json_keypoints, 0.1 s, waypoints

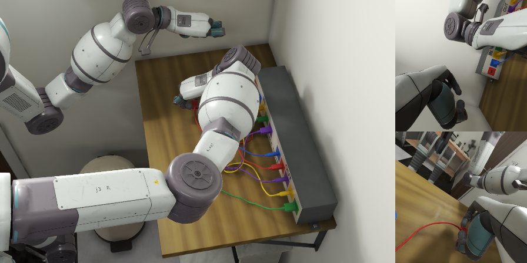R 569 282 40, -1 20 -98, -97 23 5, 4, tips 25 41 132, 27 75 135, 9 56 79. L 652 445 179, 56 42 -72, -81 45 -36, 5, tips 24 -40 133, 27 -77 135, 9 -54 93. Base. Camera 418 -640 1205, 10 58 -81, 98 -18 -1
{"right": {"points": [570.2, 258.7, 158.1, 580.9, 279.3, 39.8, 557.8, 284.9, 41.1], "thumb": [24.5, 40.9, 132.4], "index": [26.7, 74.5, 134.6], "middle": [8.9, 55.6, 78.6]}, "left": {"points": [585.5, 395.2, 265.7, 641.8, 451.1, 174.8, 662.4, 439.6, 184.0], "thumb": [23.8, -39.6, 133.3], "index": [26.5, -76.7, 135.4], "middle": [8.8, -53.8, 92.6]}, "base": [0.0, 0.0, 0.000]}

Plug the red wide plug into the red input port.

{"right": {"points": [599.2, 279.6, 163.4, 616.6, 294.3, 45.1, 600.9, 307.3, 46.2], "thumb": [25.5, 49.8, 129.4], "index": [28.0, 65.5, 130.7], "middle": [8.9, 55.3, 78.8]}, "left": {"points": [584.9, 395.4, 265.4, 641.7, 450.8, 174.5, 662.2, 439.1, 183.7], "thumb": [24.1, -38.9, 133.8], "index": [26.3, -77.0, 135.3], "middle": [8.8, -54.1, 92.5]}, "base": [0.3, 0.0, 0.000]}
